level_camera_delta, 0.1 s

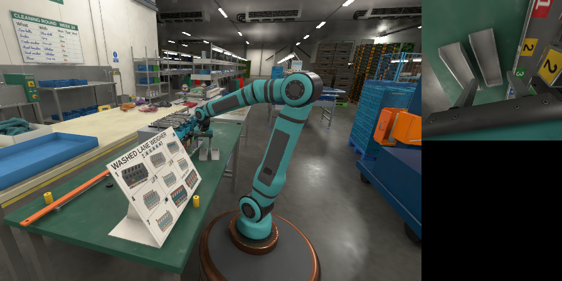R -36 463 1176, -1 98 21, -100 -1 0, 65. Base. Camera 531, 1 34 94, 100 -2 0

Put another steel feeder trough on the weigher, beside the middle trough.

R500525501499500499500 B500500500
